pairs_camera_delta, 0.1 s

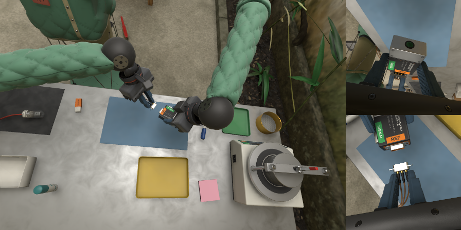R -89 -47 612, 28 57 78, -52 77 -37, 17. L -5 0 594, -55 3 84, -52 77 -37, 50. Camera 693, 14 -34 -93

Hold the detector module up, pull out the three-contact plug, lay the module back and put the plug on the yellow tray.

R: position x=+0 y=+0 z=+0 grip=-17 | L: position x=+0 y=+0 z=-1 grip=-10
